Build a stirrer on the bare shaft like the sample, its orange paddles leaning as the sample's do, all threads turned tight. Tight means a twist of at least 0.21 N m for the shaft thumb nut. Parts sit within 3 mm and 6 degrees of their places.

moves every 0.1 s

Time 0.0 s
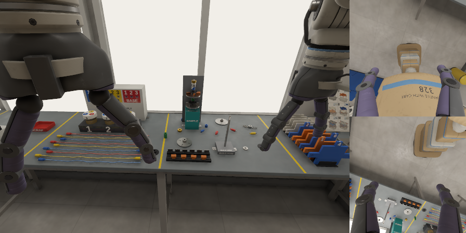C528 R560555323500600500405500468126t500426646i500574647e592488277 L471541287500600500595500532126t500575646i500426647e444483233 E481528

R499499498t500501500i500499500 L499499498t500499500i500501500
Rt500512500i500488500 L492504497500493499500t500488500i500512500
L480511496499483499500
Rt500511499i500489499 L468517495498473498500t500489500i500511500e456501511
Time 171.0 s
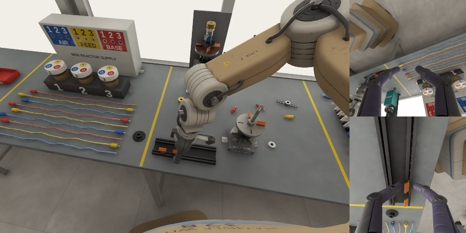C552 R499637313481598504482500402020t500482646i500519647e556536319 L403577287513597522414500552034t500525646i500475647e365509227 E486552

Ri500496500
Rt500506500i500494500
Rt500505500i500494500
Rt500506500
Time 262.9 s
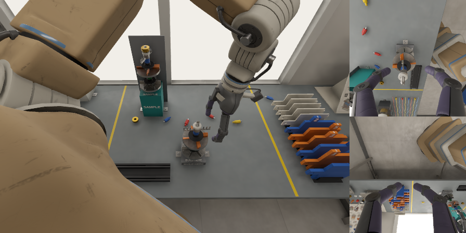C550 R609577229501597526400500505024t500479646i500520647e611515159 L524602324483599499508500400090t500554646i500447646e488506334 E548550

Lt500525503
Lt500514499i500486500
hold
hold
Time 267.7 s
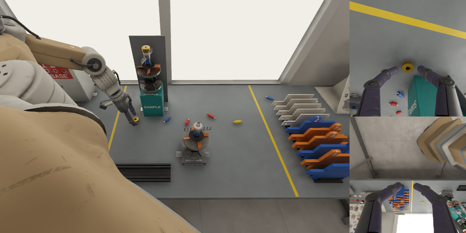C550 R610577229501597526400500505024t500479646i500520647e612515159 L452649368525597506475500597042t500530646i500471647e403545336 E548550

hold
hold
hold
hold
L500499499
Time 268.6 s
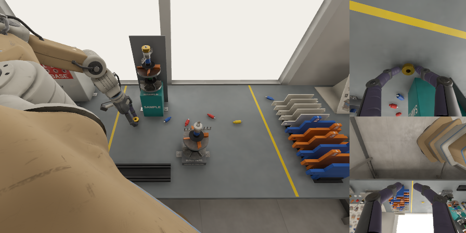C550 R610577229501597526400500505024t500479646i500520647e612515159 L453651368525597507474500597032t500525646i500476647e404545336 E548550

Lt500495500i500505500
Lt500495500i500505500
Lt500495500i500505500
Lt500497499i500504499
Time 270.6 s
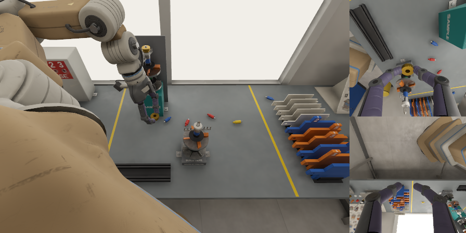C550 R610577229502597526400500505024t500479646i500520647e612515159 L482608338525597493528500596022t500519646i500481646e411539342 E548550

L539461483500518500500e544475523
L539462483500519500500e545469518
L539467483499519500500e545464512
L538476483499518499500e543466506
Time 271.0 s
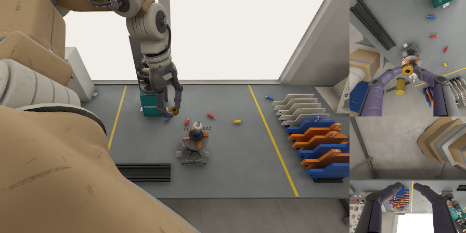C550 R610577229502597526400500505024t500479646i500520647e611515159 L498594332521597486553500585022t500519646i500481646e429526350 E548550

L537486484500516499500e541473504
L535495484500513499500e542481502
L532501485499511499500e539491502
L528503487499510499500
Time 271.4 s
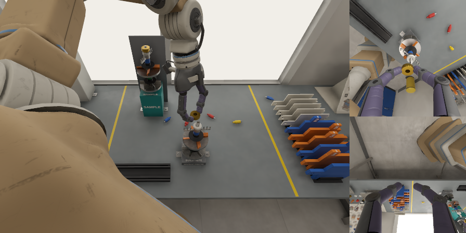C550 R610577229502597526400500505024t500479646i500520647e611515159 L513593325519597482568501573022t500519646i500481646e446518351 E548550

L520503490500507499500
L510501495
hold
hold
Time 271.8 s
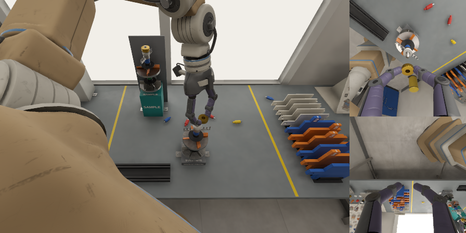C550 R610577229501597526400500505024t500479646i500520647e611515159 L517594324518597482571500570022t500519646i500481646e453517351 E548550

hold
hold
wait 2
L498498500
hold
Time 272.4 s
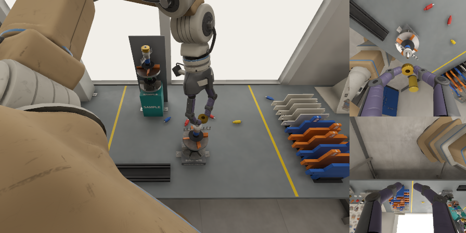C550 R610577229501597526400500505024t500479646i500520647e611515159 L517594324518597482571500570022t500519646i500481646e452517351 E548550

L498499500
hold
hold
hold
L494503504
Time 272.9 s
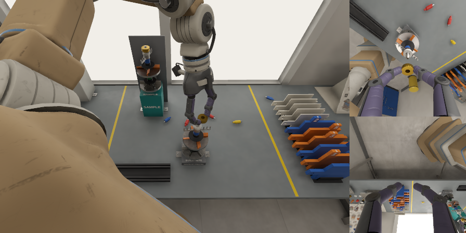C550 R610577229501597526400500505024t500479646i500520647e611515159 L517594324518597482571500570022t500519646i500481646e452518351 E548550

L490508508
L492510507
L496511503
L498511500
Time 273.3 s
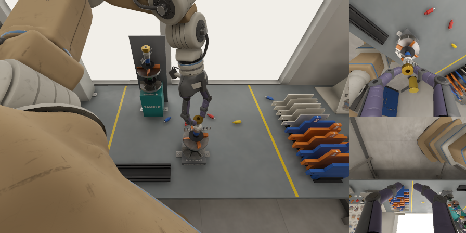C550 R610577229501597526400500505024t500479646i500520647e611515159 L514599327519596481571500570022t500519646i500481646e450521352 E548550

L499510499
L499506499
hold
hold
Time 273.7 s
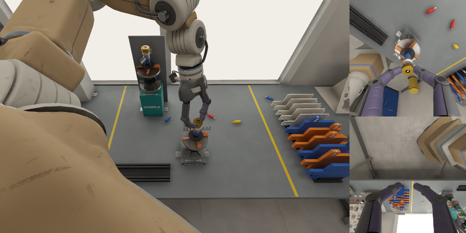C550 R610577229501597526400500505024t500479646i500520647e611515159 L514602327518597481571500570022t500519646i500481646e450522352 E548550

hold
Lt500492497i500512496
Lt500499500i500501500
Lt500502500i500498500
L498498500500497501500t500504500i500496500
L499498499500481504500t500506500i500493500
L500498498500464507500t500506500
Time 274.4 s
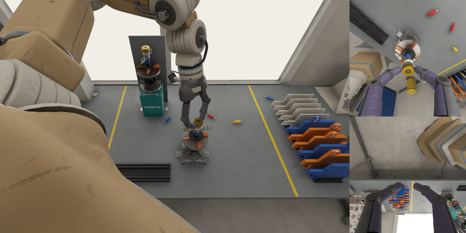C550 R610577229501597526400500505024t500479646i500520647e611515159 L514601327518597483563502577030t500524646i500477646e451522352 E548550

L500498498500453509500t500504500e517491497
L500499498500450509500
L500498498500448509500e524486493
L500499498500448510500e528484491
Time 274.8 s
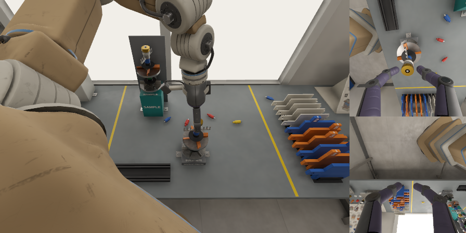C550 R610577229501597526400500505024t500479646i500520647e611515159 L514601327514599493507506600038t500528646i500473646e458518351 E548550

L500498498500447510500e528481489
L501498498500448509500e526485489
L500498499500448506500
L499499500500448504500
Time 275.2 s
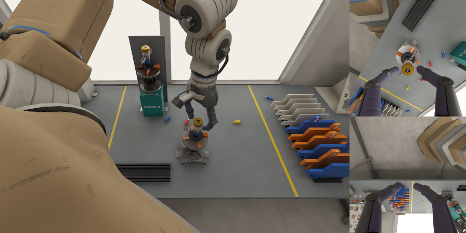C550 R610577229501597526400500505024t500479646i500520647e611515159 L514601326502600500429501570038t500528646i500473646e467512347 E548550

L498499500499448502500e505501499
L499499500499448500500e502495497
L499499499500448500500e501494497
L499499499500451500500
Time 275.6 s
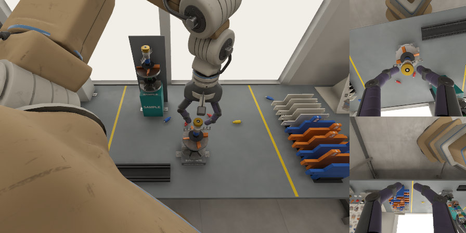C550 R610577229501597526400500505024t500479646i500520647e611515159 L515601326500600500400500504038t500528646i500473646e469511346 E548550

L499499499500467500500
hold
L498499500500498500500
hold
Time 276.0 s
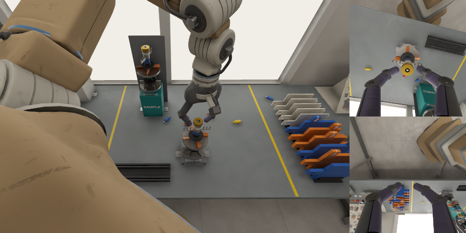C550 R610576229501597526400500505024t500479646i500520647e611515159 L515601326500600500403500475038t500528646i500473646e469511346 E548550

hold
hold
L499499500500502499500t500495500i500505500
L499499500500505499500
L499499499500512500500t500495500
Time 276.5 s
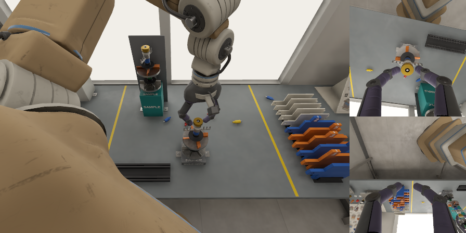C550 R610577229501597526400500505024t500479646i500520647e611515159 L515601326500600500402500480030t500524646i500477646e468511346 E548550

L499499499500522500500t500495500i500505500
L499500499500537500500t500495500i500505500e503496498
L498500500500549500500t500495500i500505500
L498500499500556500500t500498499i500504499
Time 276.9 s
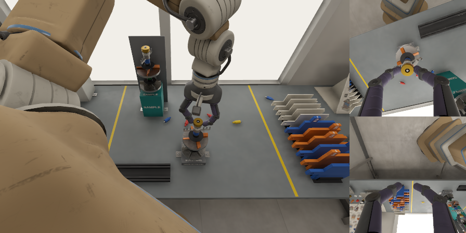C550 R610577229501597526400500505024t500479646i500520647e611515159 L514602326500600500407500536025t500520646i500479647e469510346 E548550

L499500499500558500500t500492497i500513495
L499499499500558500500t500486494i500522491e502495497
L498499500500557500500t500484494i500524490
L498499499500558499500t500484494i500524490
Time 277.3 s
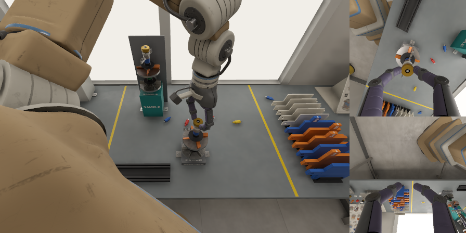C550 R609577229501597526400500505024t500479646i500520647e611515159 L514602326500600500462500593022t500519646i500480646e469509345 E548550

L499499499500559500500e502496498
L499499499500558500500
L498499499500557500500
L498499499500558499500e501496497
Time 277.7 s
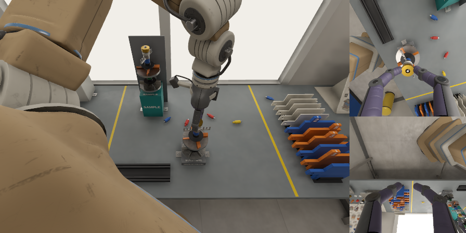C550 R609577229501597526400500505024t500479646i500520647e611515159 L515602326500600500533500594022t500519646i500481646e469508344 E548550

L498499499500558499500
L498499499500557500500
L498499499500557500500
L498499499500557500500e503496497
